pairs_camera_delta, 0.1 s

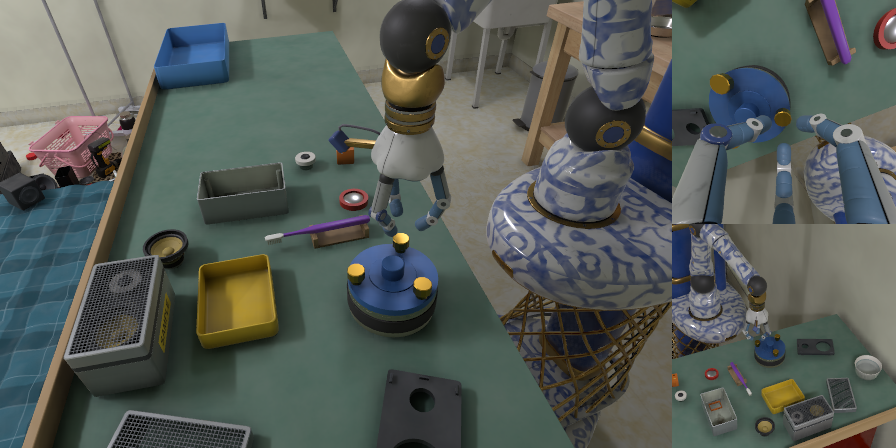R 96 -8 630, 5 77 64, 72 -47 51, 34, tips 0 -25 147, 21 12 147, -21 12 147. Base. Camera 1413, -4 -76 -65

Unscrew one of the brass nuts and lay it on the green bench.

position x=+1 y=+15 z=+12 grip=+1 thumb thumb_x=+0 thumb_y=+0 thumb_z=+0 index index_x=+0 index_y=+0 index_z=+0 middle middle_x=+0 middle_y=+0 middle_z=+0 | base forward=+0 left=+0 turn_left=+0.0
